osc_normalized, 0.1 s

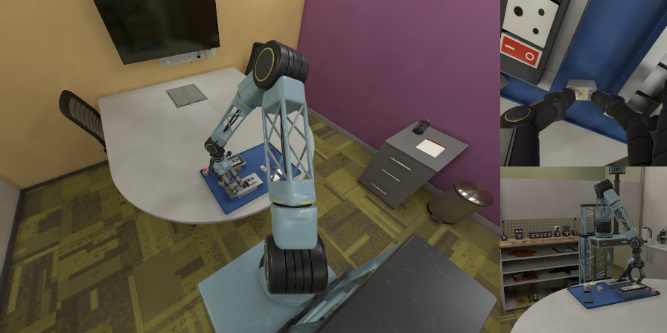R 646 -60 805, 0 0 -100, -92 -40 0, 21, tips 0 -23 176, 30 112 168, 0 21 178, -30 111 168. Camera 6 161 1656, 56 -36 -75, -54 -84 0

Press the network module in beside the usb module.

[0.000, 0.000, 0.000, 0.000, 0.000, 0.000, 0.92, 0.000, 0.000, 0.000, 0.000, 0.006, -0.003, 0.000, 0.000, 0.000, 0.000, -0.024, 0.012]
